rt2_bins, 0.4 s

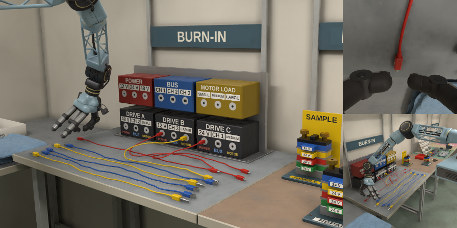R 726 405 893, -17 34 -93, -96 -27 8, 18, tips 0 -22 158, 30 125 157, 0 20 160, -30 125 157. Camera -127 -1266 1330, 62 76 -20, 77 -63 -3

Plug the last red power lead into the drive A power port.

0 127 129 108 128 128 130 224 128 128 128 128 128 128 128 128 128 128 128 128
